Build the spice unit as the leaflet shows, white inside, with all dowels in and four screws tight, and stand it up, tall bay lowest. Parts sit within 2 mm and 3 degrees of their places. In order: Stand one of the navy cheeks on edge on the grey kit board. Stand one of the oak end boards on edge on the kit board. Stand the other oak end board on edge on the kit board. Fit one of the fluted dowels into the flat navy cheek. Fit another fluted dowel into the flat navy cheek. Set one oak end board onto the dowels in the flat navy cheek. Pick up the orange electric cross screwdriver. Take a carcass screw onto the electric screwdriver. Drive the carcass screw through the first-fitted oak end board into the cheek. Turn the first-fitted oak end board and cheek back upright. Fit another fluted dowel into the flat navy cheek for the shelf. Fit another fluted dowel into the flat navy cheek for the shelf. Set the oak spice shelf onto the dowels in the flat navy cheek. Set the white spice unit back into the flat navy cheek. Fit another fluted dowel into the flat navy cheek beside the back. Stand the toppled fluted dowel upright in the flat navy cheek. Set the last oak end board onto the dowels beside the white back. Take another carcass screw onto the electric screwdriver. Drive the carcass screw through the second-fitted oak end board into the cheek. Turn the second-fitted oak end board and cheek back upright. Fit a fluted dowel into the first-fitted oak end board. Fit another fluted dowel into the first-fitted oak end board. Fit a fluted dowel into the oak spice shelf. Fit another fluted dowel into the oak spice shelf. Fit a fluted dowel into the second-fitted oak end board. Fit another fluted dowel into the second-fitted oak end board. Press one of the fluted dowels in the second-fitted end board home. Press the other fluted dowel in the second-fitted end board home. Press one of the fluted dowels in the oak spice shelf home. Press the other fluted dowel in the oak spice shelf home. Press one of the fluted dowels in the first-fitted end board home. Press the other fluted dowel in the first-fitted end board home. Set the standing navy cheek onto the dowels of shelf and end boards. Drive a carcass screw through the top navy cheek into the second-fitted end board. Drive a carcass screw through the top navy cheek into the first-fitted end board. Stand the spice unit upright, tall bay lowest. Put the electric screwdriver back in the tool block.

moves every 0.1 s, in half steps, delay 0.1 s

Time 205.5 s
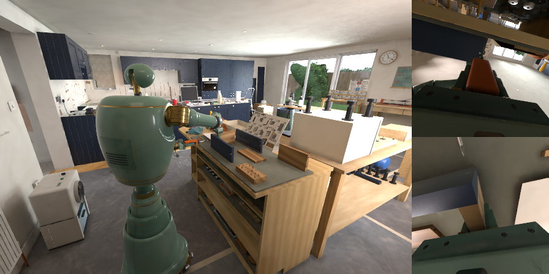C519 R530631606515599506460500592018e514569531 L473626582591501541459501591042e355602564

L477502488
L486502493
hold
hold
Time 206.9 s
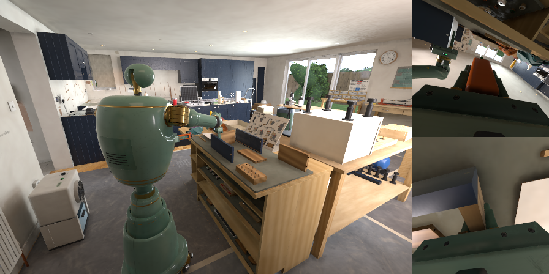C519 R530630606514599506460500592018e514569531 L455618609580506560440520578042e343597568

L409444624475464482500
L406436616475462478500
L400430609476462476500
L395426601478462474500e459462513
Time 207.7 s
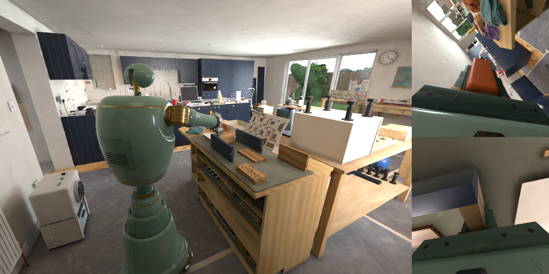C519 R530630606514599506460500592018e514569531 L411588656541513590428566523042e325582574

L374410551481460459500
L373408541481460453500
L370408529482460449500
L369408513482460447500e464466495
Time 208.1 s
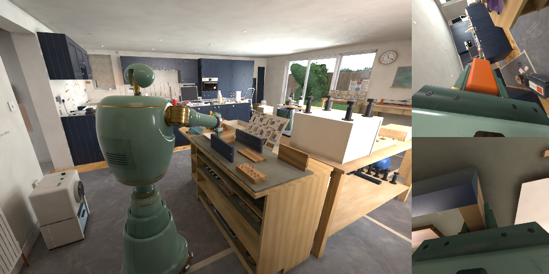C519 R530630606515599506460500592018e514569531 L384568667518518597452587492042e317576574

L368408501482460441500
L369410487483460435500
L374416471483462431500
L377418453481462422500
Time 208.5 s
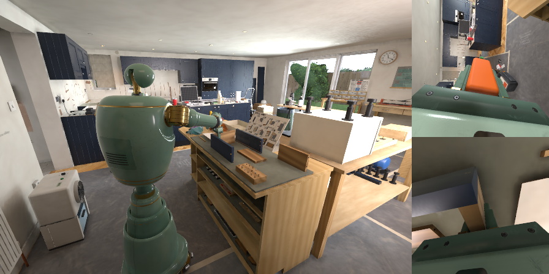C519 R530630606515599506460500592018e514569531 L356548666500529596501596471042e310569573

L382422437480464414500
L394428418478466408500e444456468
L409434403479472402500
L426438390479478400500
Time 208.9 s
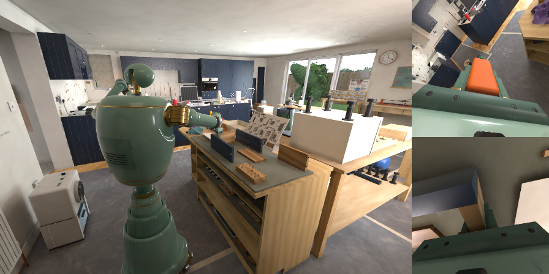C519 R530630606514599506460500592018e514569531 L332531652501544590566567466042e299561567

L444448390479484404500
L464462409481490424500
L480476436488496449500e460478441
L492490469494498473500
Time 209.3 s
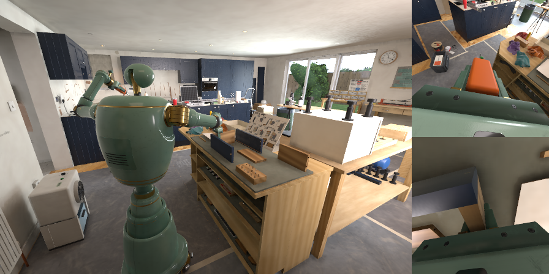C519 R530630606515599506460500592018e514569531 L321521631522550584595510469042e284552551

L499498490
L500502498500500498500
hold
hold
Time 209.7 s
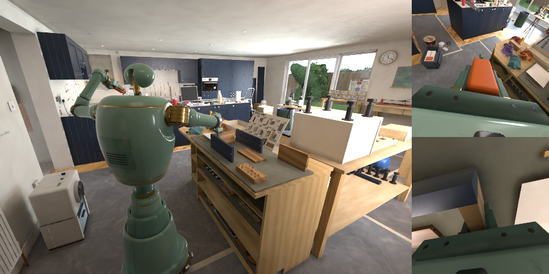C519 R530631606514599506460500592018e514569531 L321520629525549583595502469042e282551548

hold
hold
L500502498
hold
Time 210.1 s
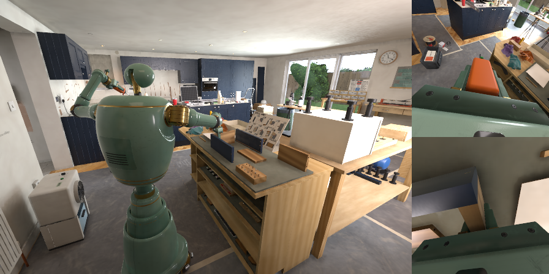C519 R530630606514599506460500592018e513569531 L321520629525549583595503470042e282551548

R498498498
R492496497502498494500
R486492495505498488500
R481490491507500482500
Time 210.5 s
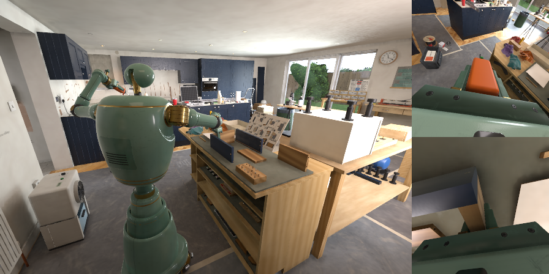C519 R529630606518598507459500591018e514569531 L321520629525549583595503470042e282551548

R481488491510500479500
R483486491512500475500
R486486493512500471500
R494486498512500471500
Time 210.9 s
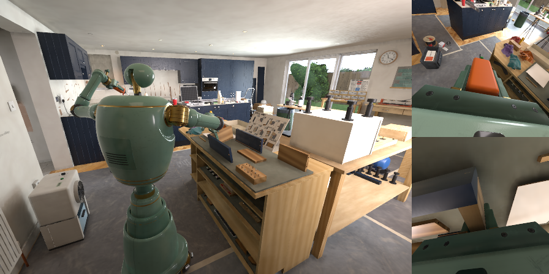C519 R526626605536592516459500591018e519570526 L321520629525549583595502470042e282551548

R504488500512500469500
R510488503514498467500
R510490503514498467500
R508492503514498467500
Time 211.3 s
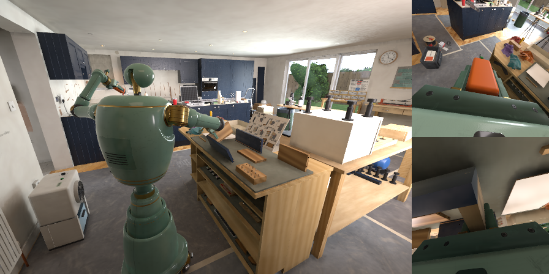C519 R526623605555580524460500592018e520571524 L321520629525549583595502470042e282551548

R506494502514498467500
R506496500515498465500
R506498500514498467500
R506500500514498467500
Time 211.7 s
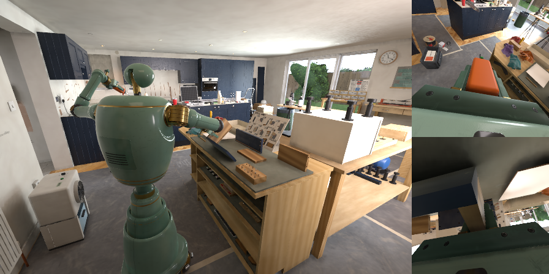C519 R526621605572561531460500592018e518573525 L321520629525549583595502470042e282551548

R508502503514498467500
R504504500514498469500
R506506500514498469500
R504510500514498471500
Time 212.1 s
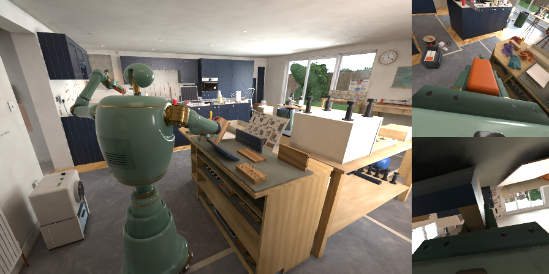C519 R527620605585537537460500592018e515578525 L321520629525549583595502470042e282551548

R506512500514498471500
R506514502514498471500
R508514503514498473500
R508514501512498477500
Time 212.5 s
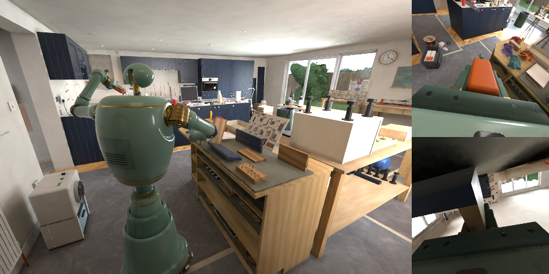C519 R527621605591515540460500592018e510583527 L320520628525549583595502470042e282551548

R506516500510498479500
R506514500509498483500
R506514500507498486500
R508512501505498490500
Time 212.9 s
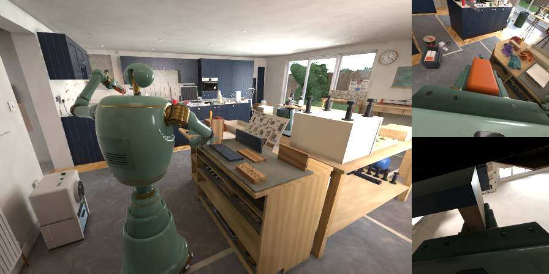C519 R528622606591492540460500592018e503588528 L320520629525549583595502470042e282551548

R508512501504498494500
R506510500502498496500
hold
hold
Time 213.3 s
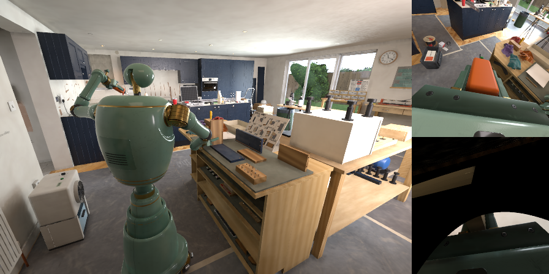C519 R528623606591486540460500592018e500590529 L320520628525549583595502470042e282551548

R502504500500500500500
hold
hold
hold
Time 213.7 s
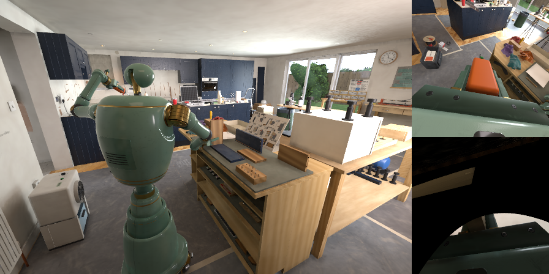C519 R528623606591485540460501592018e500590529 L321520629525549583595502470042e282551548

R500502500
hold
hold
hold
hold
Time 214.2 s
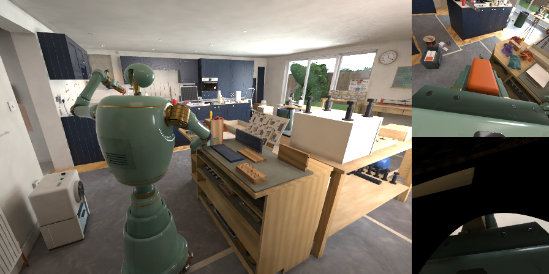C519 R528623606591486540460501592018e500590529 L321520629525549583595503470042e282551548

R500502500500500500532
hold
hold
hold
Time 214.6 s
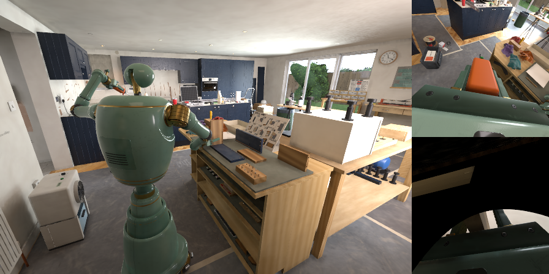C519 R528623606591486540460501592050e500590529 L321520629525549583595503470042e282551548

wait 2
R502498498
R504486498502498500500
R504464498
R504436498
R502412498
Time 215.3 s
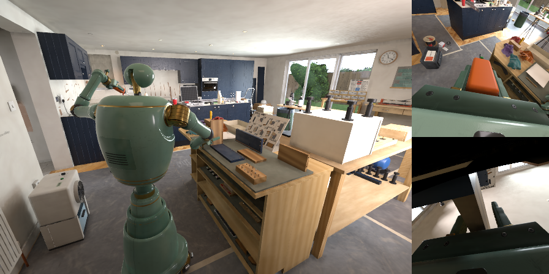C519 R528619606590485541459500591050e503588528 L321520629525549583595502470042e282551548

R500402498
R500398498e540456495
R500398498e534454498
R500398496502502500500e528458498
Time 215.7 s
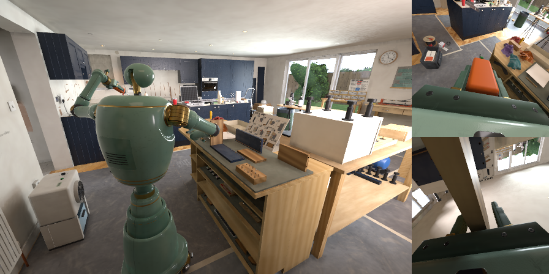C519 R528598606590486541459500591050e513580526 L321520629525549583595502470042e282551548

R503396492504506504500
R505396484509512511500
R510396475517520517500
R512396467522526524469
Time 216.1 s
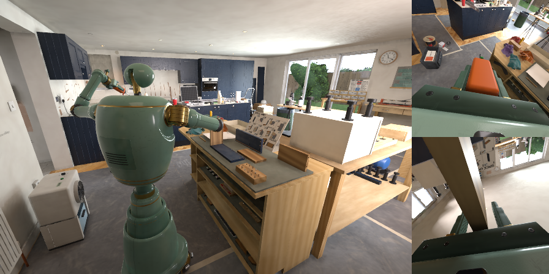C519 R529575604592488536463495593050e518572525 L321520629525549583595502470042e282551548

R511396461528530528500e460520527
R513408457532536532500e433536539
R516434449535542539500e406538551
R516466441539548545500e388526556
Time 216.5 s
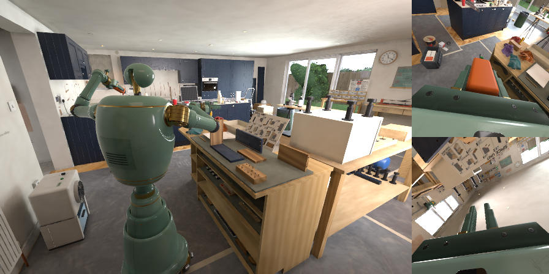C519 R531551597599504514488471595019e510576531 L321520629525549583595503470042e282551548

R517492433544556551500e376506557
R515512431548560554500e376480555
R513520435548560554500e386452552
R509522436550562558500e402424547
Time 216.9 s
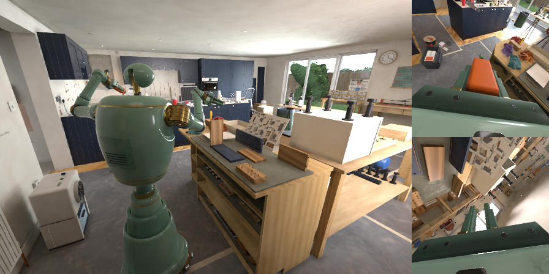C519 R536547583590541484538447575019e485577543 L321520629525549583595502470042e281551547

R504522440548560558500e433404537
R504526448544556553500
R503536454541552547500
R501558464535544539500
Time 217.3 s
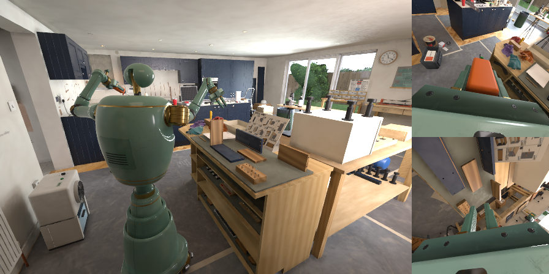C519 R537552570552581474585454528019e471559551 L321520629525549583595502470042e281551547

R500584476524530528500
R501604484517522521500
R503614488515518517500
R503618488515516515500
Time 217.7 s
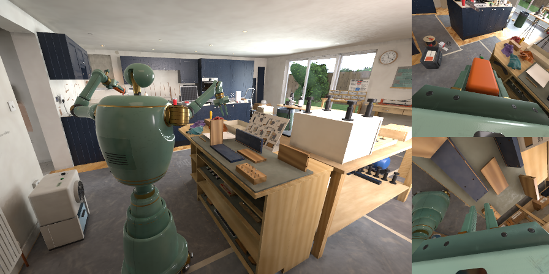C519 R538569564526595482596473496019e469558551 L321520629525549583595502470042e281551547

R503620488513514515500
R503620488513514515500
R503620488513516515500
R503614488513514515500
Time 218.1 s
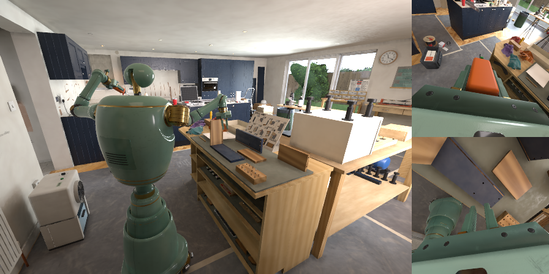C519 R538594561513599490597486483019e468571548 L321520629525549583595502470042e281551547

R501610490513514513500
R501596490511512511500
R503568492507508509500e507534482
R502540494504506504500
